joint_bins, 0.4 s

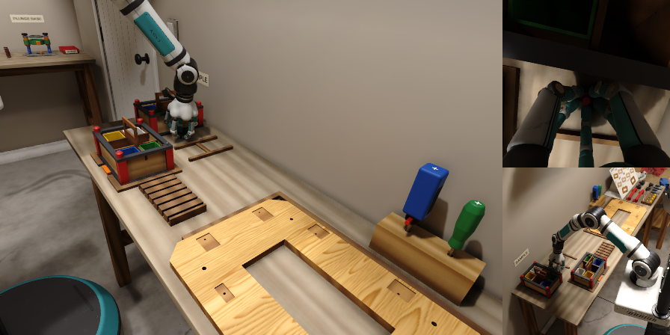R joints 17 58 83 24 43 17, 649 -110 20, 5 27 -96, 62 -77 -18, 25, tips 0 -20 147, 19 -6 146, 12 16 146, -12 17 147, -19 -6 146. Torso joints 798. Base. Camera 19 -942 484, 68 53 -51, 64 -77 7

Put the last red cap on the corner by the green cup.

122 126 130 102 120 153 40 128 128 128 128 128 128 128 128 128 128 128 128 128 128 128 128 128 128 128
